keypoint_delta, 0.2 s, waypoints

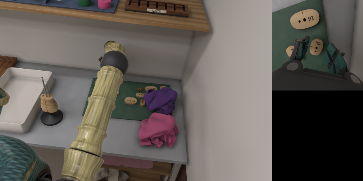R -92 996 1215, 0 100 0, 57 0 82, 58. Base. Camera 1058, 5 67 74, 100 -8 0

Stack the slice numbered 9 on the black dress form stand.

R500515500500501500501501500 B500500500
